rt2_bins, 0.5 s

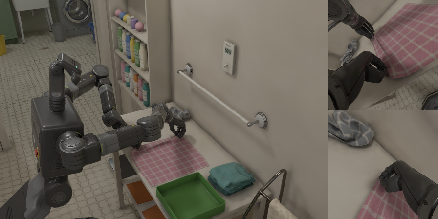R 653 83 764, 0 0 -100, 100 10 0, 0, tips 14 47 121, 22 57 125, 4 57 125, -12 52 122, -28 53 109. L 408 85 763, 0 0 -100, -100 7 0, 0, tips 16 -45 121, 20 -58 126, 5 -54 124, -13 -50 122, -28 -52 109. Base. Camera -72 -1310 1841, 37 78 -50, 90 -44 -2

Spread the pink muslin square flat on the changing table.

0 129 129 125 128 128 128 255 128 128 128 128 128 128 128 128 128 128 128 128 128 128 128 128 129 125 128 128 128 255 128 128 128 128 128 128 128 128 128 128 128 128 128 128 128 128 128 128
